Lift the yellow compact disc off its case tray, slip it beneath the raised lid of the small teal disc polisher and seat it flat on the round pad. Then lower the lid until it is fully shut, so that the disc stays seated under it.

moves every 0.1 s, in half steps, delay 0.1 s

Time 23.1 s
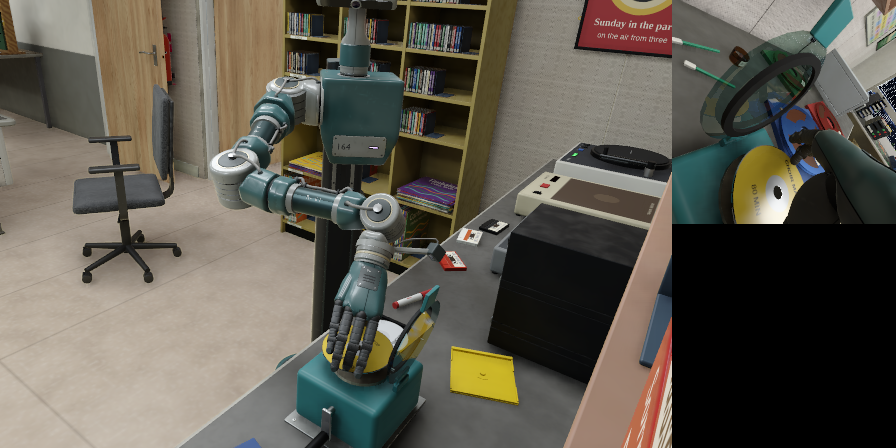C524 R509631418481598492486489402096t516477617i523621617m504597626r486621616l472613596e452584489

R506516499
R502516501
R502516504
R502512504
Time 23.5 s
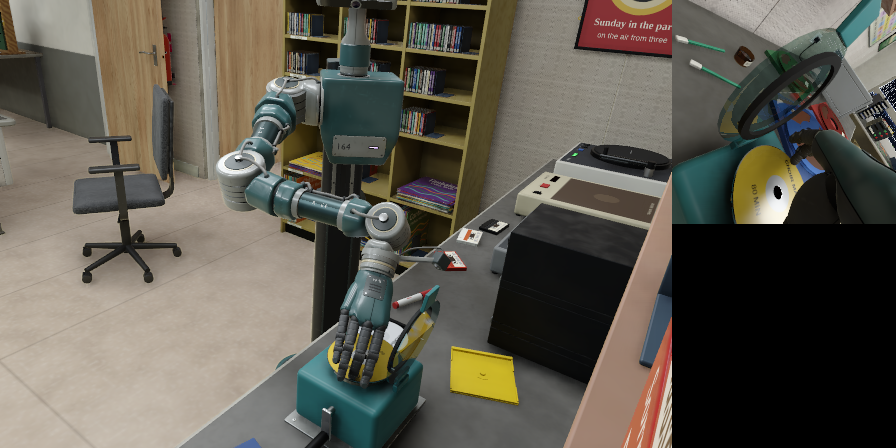C524 R511635417480598492487489401096t516477617i523621617m504597626r486621616l472613596e454585489

R502510504
hold
hold
Rt499502501m500493500
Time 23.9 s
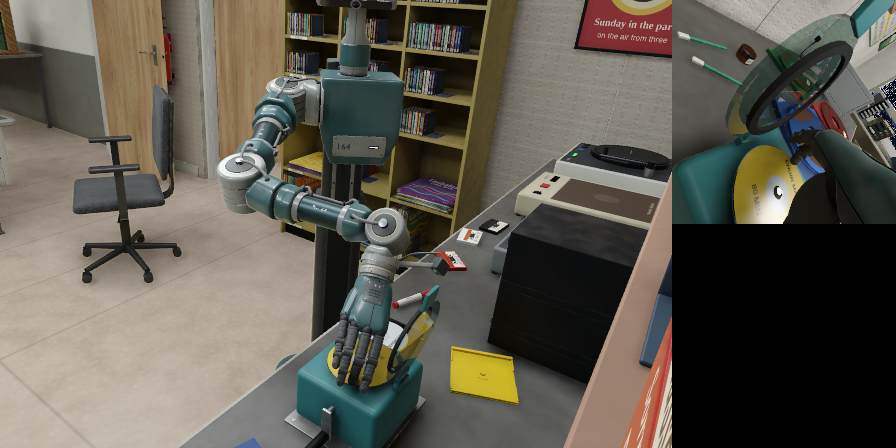C524 R511637417480598492487489401096t516477617i523621617m504597626r486621616l472613596e454586490

Rt500501500m500498500
R502500504t500499500m500501500
Rt500498499i500502499m500501500r500502499l500502499
R501498506i500503498m500502500r500503498l500503498
R501494506t501497498i500503498m500503500r500503497l500503497
R498484506500498500500t498495497i500503497m500508500r500505495l499505495
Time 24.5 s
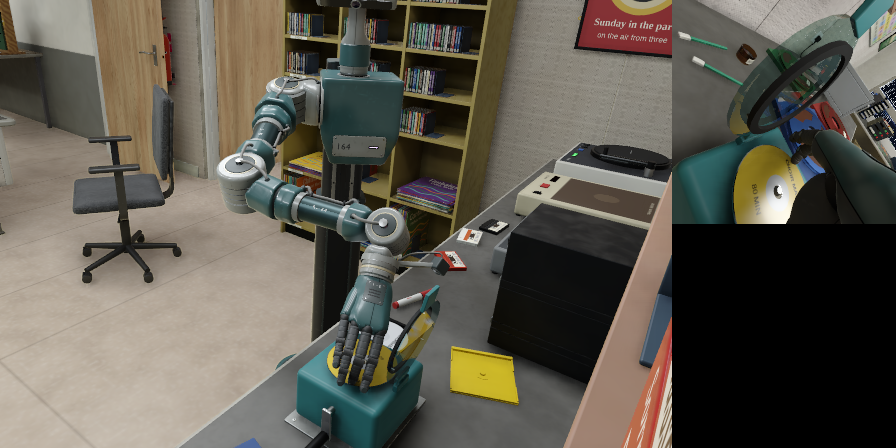C524 R512637417480598492487489401096t516475617i523623616m504598626r486622615l472614595e454586490

R494470506501494498500t497495496i499500498m500516494r501502497l499506495
R490450508499490497500t499498498i498497501m500513494r501498499l500503497
R488436511498488496500t500501500i499496502m500511493r501496501l501499501e462468500
R492432516499478494500t501503502m500507496r501497501l501498502
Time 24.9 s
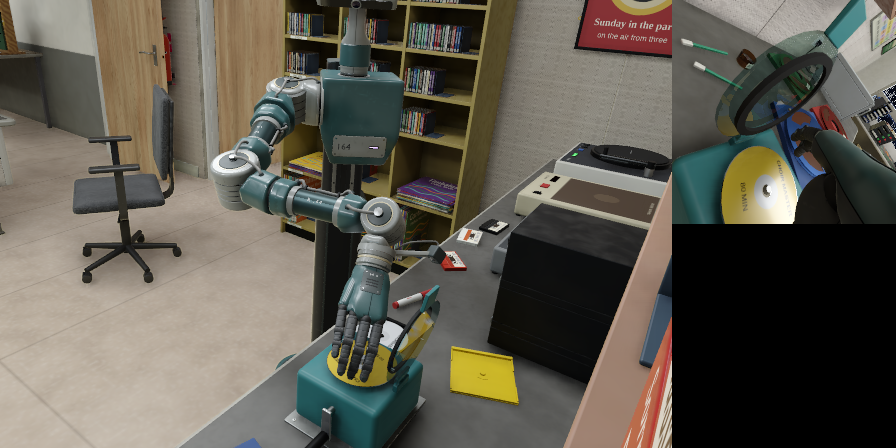C524 R510631418482598491491489401096t514470613i522623614m504613622r487624612l471619590e450584490

R495432518498470492500t500503502i500498501m500505497r501498501l500499501
R498432518496466491500
R502430520496464491500i499499500
R508428517496462491500
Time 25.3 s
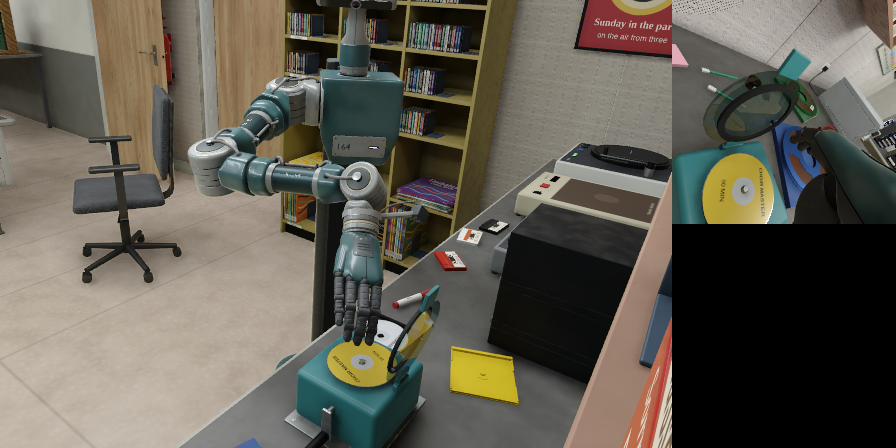C524 R509618421488598487506488401096t515473615i522620616m504619617r488621613l472617593e439578491

R516426512496462491500
R523426505496462491500e481472504
R529430502496464491500e487470501
R533432497496466491500
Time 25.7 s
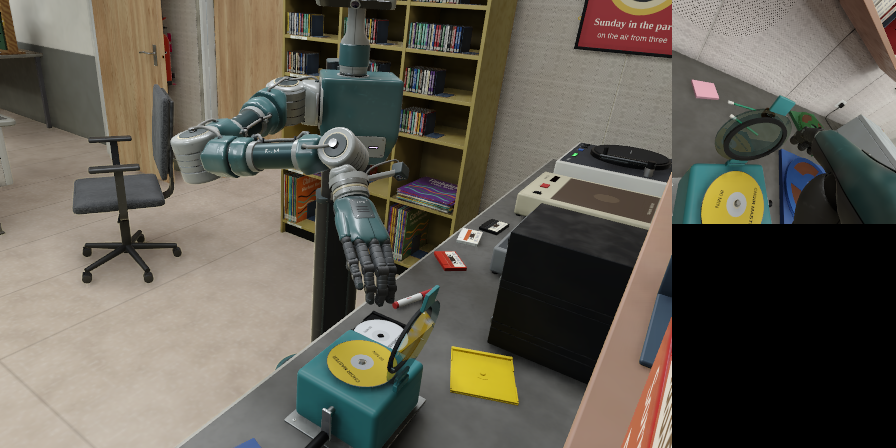C524 R512601423500598482535483408096t515474615i521620615m504620617r488621613l472617593e432573493

R534438495498468492500
R531448496498474492500
R523460498499480494500
R513478501499488497500
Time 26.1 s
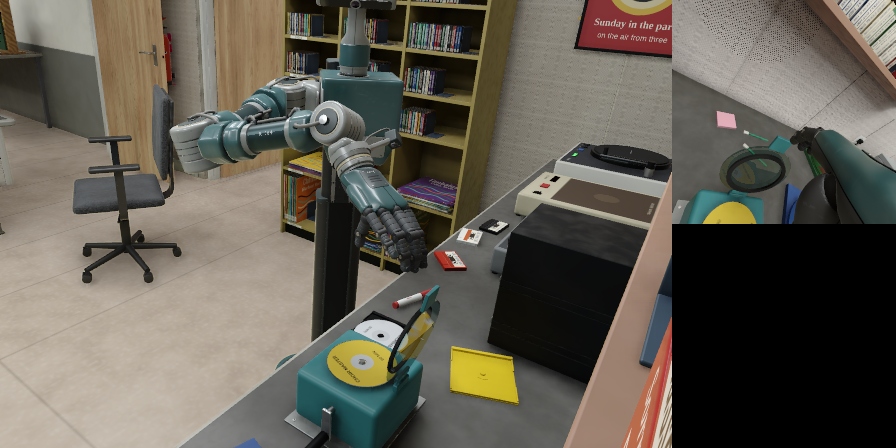C524 R519588422511598481554479419096t515474615i521620615m504620617r488621613l472617593e433568492

hold
hold
hold
hold
hold
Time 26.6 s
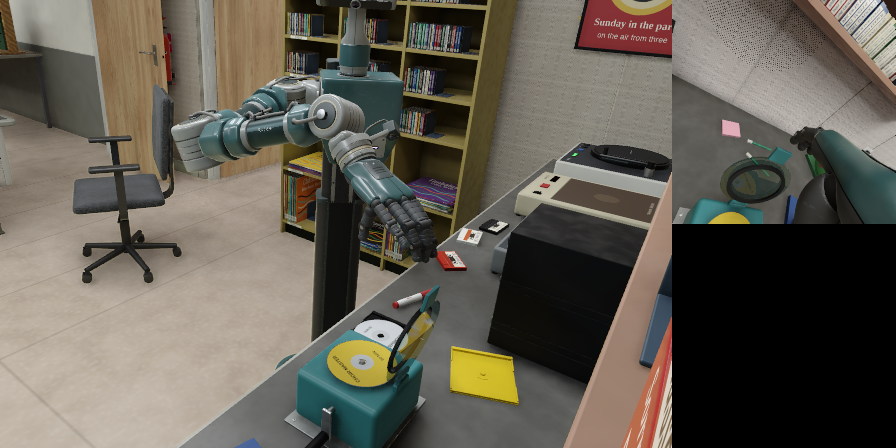C524 R520585422513597482558478422096t515474615i521620615m504620617r488621613l472617593e434567492

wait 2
R524502484t500504502i500495503m500495503r500495503l500496503
R547506466503498499500t500506503i500498501m500499500
R562518459t501513505i500494503m500497501
R557530463t500501501i500498502m500498502
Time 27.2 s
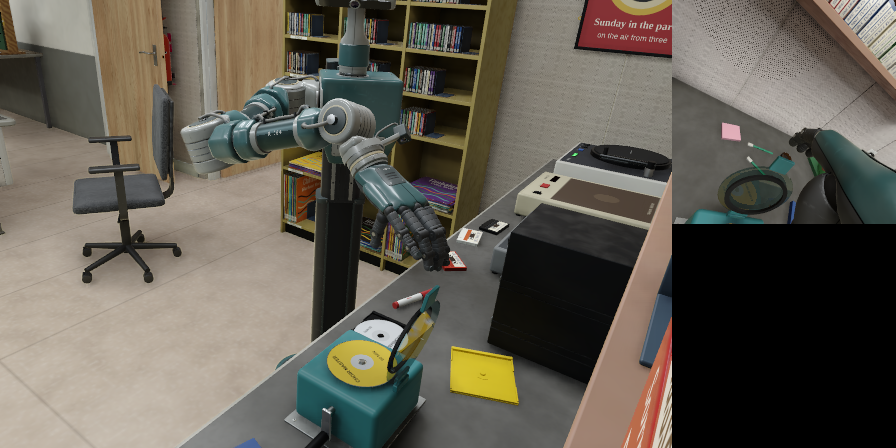C524 R526587417513598483559479422096t515479618i521617617m504618618r488616616l472611598e439567489

R534544479t500502501i500499500m500499500
R507550497500500500500t500511503i500494502m500496501e504518500
R481540514t500497499i501500500m500499501e479518508
R468522525t500501500i500499501m500499501
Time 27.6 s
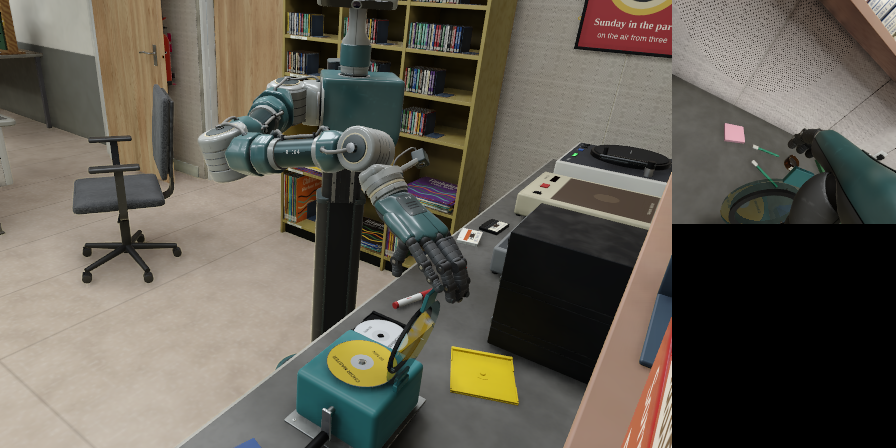C524 R532595413513598484559479422096t515485620i521613619m504615619r488616616l473610598e447570487

R459506535498502499500t500492497i500503500m500501501
R452496543497504498500i500502500
R441498548497506498500
R435504554497506498500t500498499
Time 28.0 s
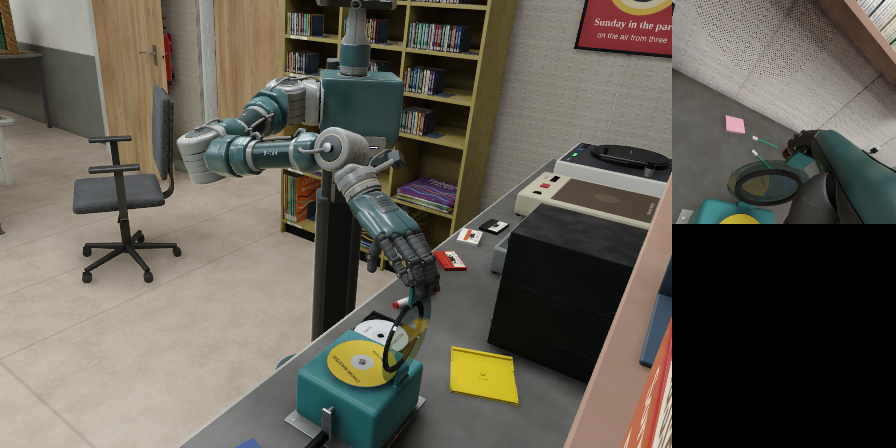C524 R523597419513597482558478421096t515481619i521614619m504615620r488616616l473610598e436573491

R432514554497506498500
R434524555497506498500
R437534550497506498500
R441544548497506498500l499503497e436514556
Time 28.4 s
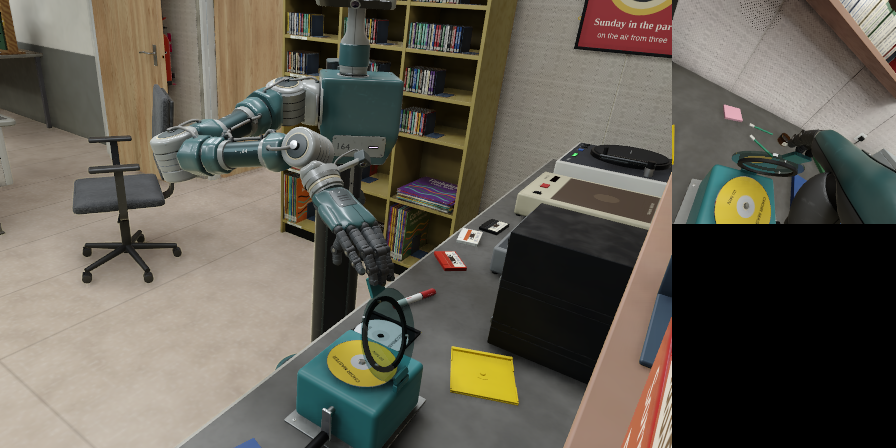C524 R507601431515596478553473420096t515479618i521615619m504615621r488616616l473610598e420576501

R445554546497506498500
R451560544497506498500
R457568539497506498500
R463574533497506498500
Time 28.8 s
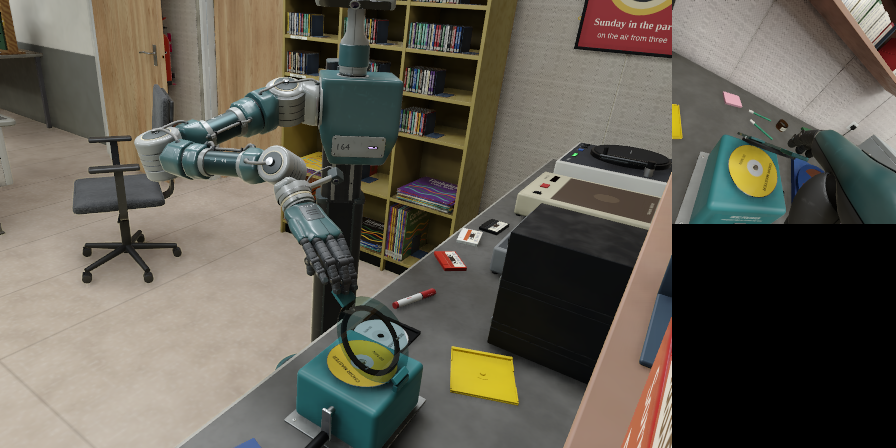C524 R495613440515595474549470418096t515479618i521615619m504615621r488616616l472610598e407580513

R472572525497506498500
R480566520497506498500
R489558514497504498500
R494550510498504499500
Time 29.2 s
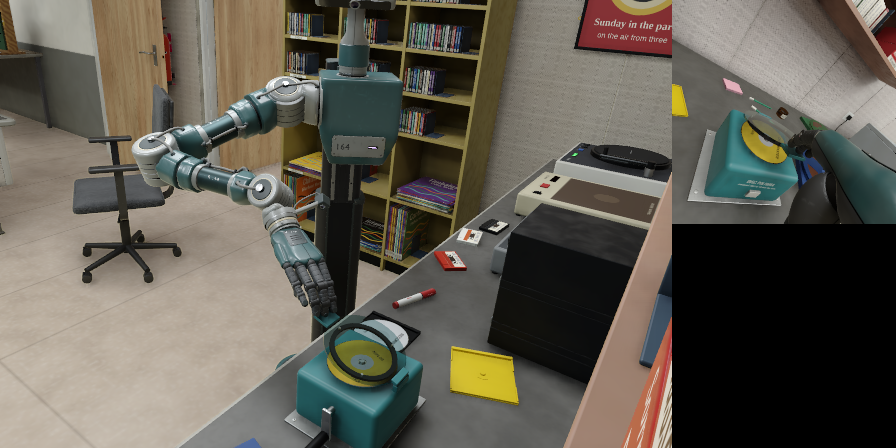C524 R489628445516595471545467417096t515479618i521615619m504615621r488616616l472610598e402587522

R497538508498504499500
R498530506
R500524504498502499500
R501520503
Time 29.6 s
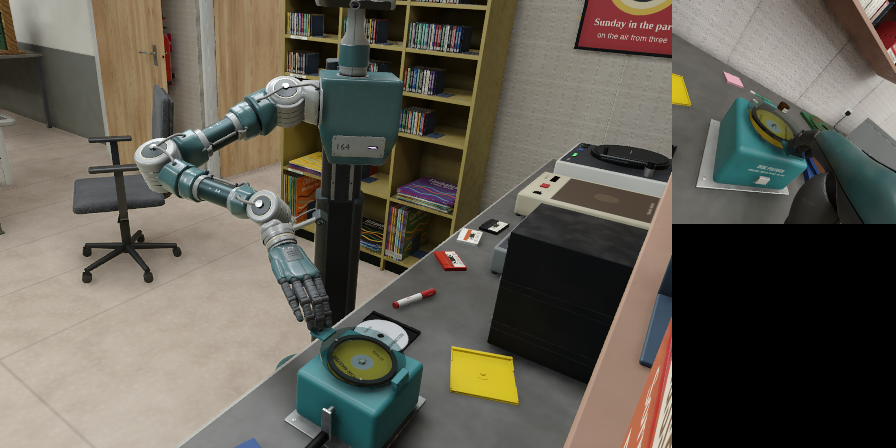C524 R488636446516594470543466417096t515479618i521615619m504615621r488616616l472610598e401591526

R502516504
R502516501
R502520501
R502522501i500499500
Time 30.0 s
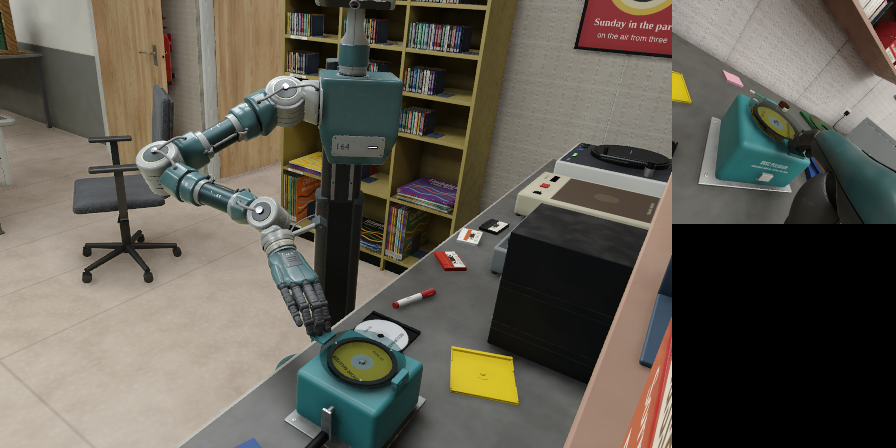C524 R488638446517593468543464417096t515479618i521615619m504617619r488616616l472610598e402593527

R502520501503502502500m501497501
Rm501495502e500496496
Ri500497501
Rm501494503
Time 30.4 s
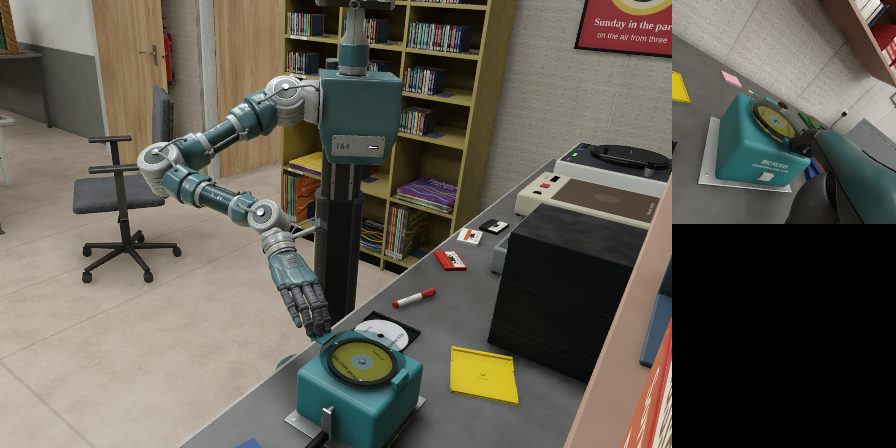C524 R488639446517593467542462417096t515479618i521616618m504618618r488616616l472610598e402594527

Ri500497501m501493503
R502518501
R502522501i500496502m501492504
hold
Rm501492504
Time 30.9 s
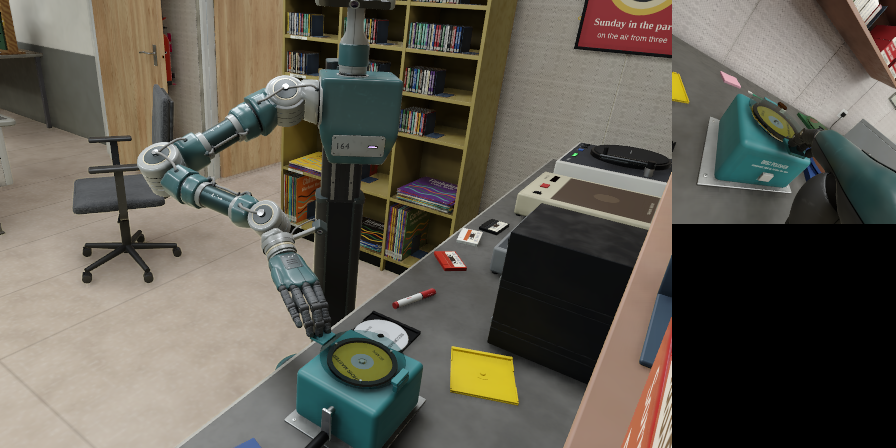C524 R488640446517592466542462418096t515479618i521616618m504618619r488616616l472611598e402594527

Rm500491504
hold
R501514503t500498499i500501499m501495501r500503498l500504497
R501504503t501491495i500508494m501500497r500508494l499508493
R501490503t498487491i500515488m501506493r500512490l498512489
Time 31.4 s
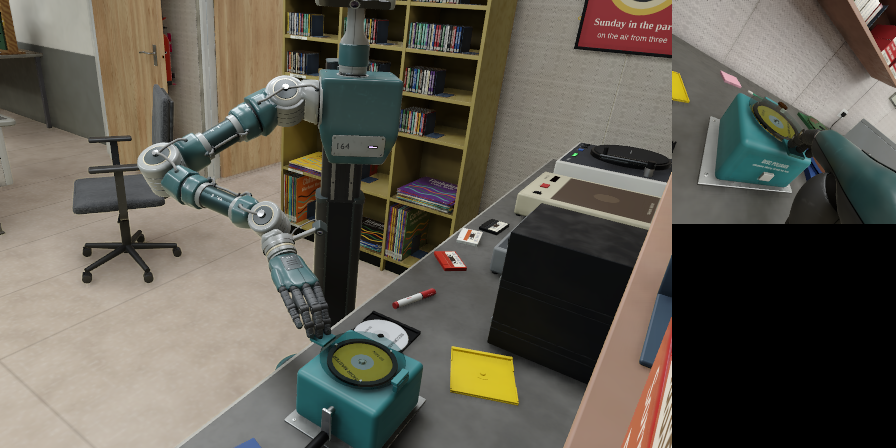C524 R488640446517593466542462418096t515479618i521615619m504617620r488617616l472611597e402594527

R497468505t499488490i500514488m500506492r500510492
R491448511t500494493i500508493m500512491r500507494
R480440520t501497497i500502499l499504495
R471440527t501499499m500506498l499504495
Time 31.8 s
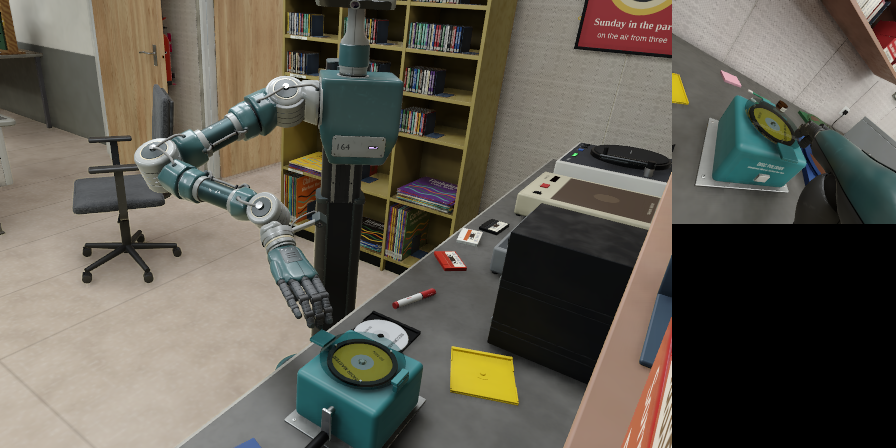C524 R487635447516594469542465416096t514464607i521630606m505625611r488629606l471621588e400591527

R470448526
R471456524
R477464518
R483472515
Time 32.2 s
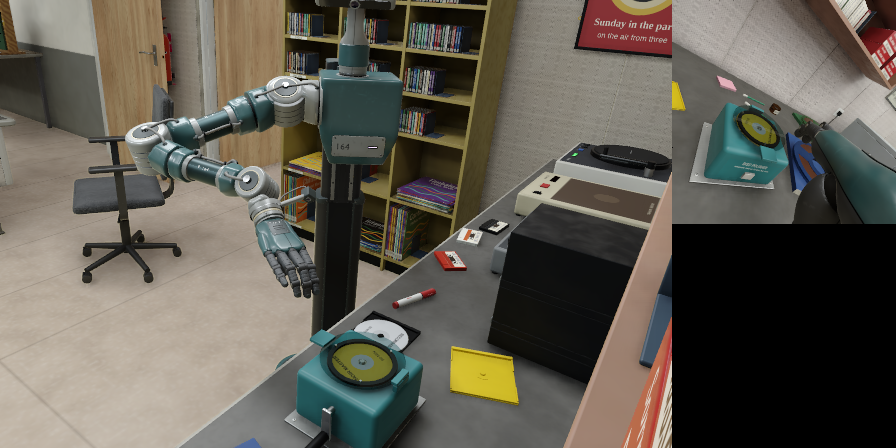C524 R480623452516594469542465416096t515464606i521630607m505631608r488631604l470624584e394582532

R491486511
R497494505
hold
hold
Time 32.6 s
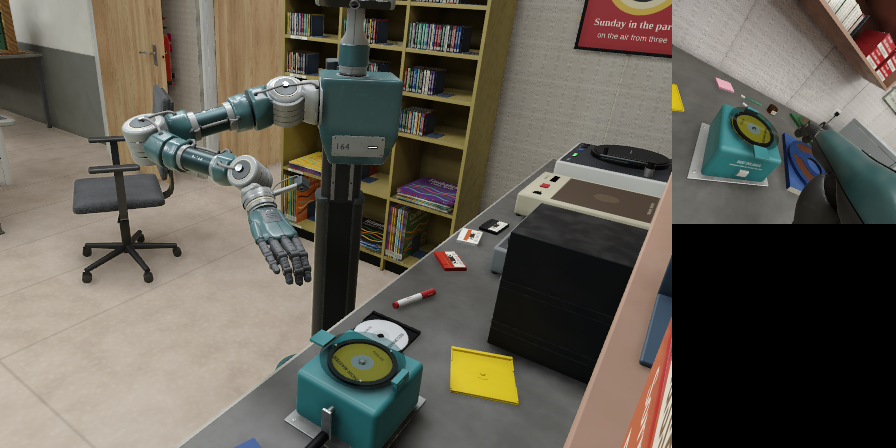C524 R478620454516594469542465416096t515464606i521630607m505631608r488631604l470625584e392579535

hold
hold
hold
hold
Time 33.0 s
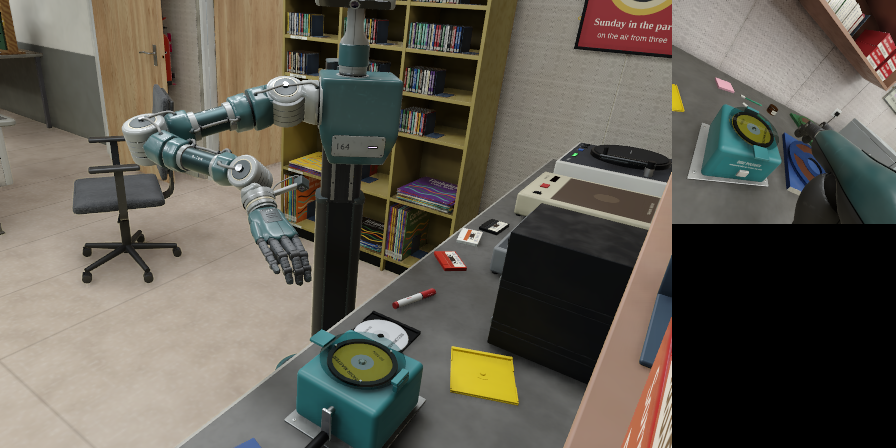C524 R478620453516594469542465416096t515464606i521630607m505631608r488631604l470625584e392579535

hold
hold
hold
hold
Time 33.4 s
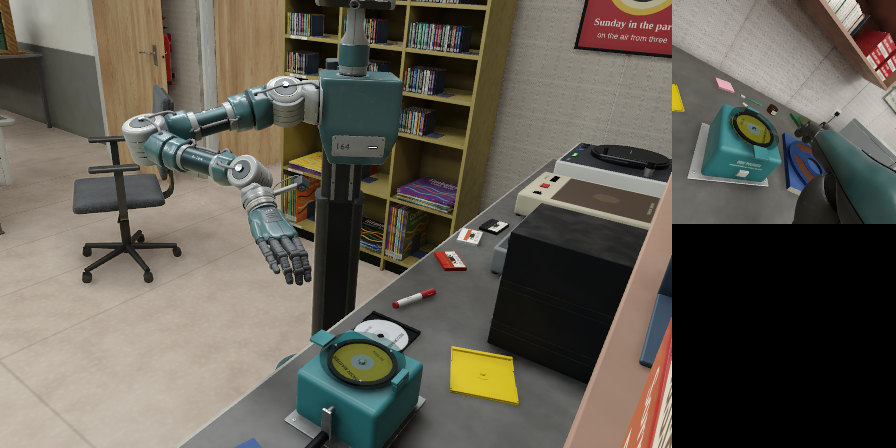C524 R478620453516594469542465416096t515464606i521630607m505631608r488631604l470625584e392579535

done
